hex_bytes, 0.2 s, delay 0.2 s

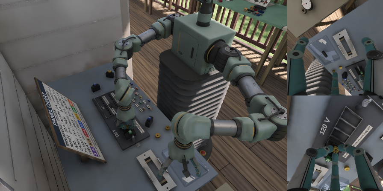R -93 824 627, -1 100 1, 85 0 53, 15, tips 0 -13 146, 16 8 147, -14 8 147. L 126 702 353, 0 100 0, -85 0 -52, 142, tips 0 82 147, 71 -41 147, -71 -41 147. Base. Camera 901, 0 69 72, 100 1 0

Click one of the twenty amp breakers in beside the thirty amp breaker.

8027FB7CF800800800E04800800800800800800800800800800800800800800800000800800800800800800800800800800800800
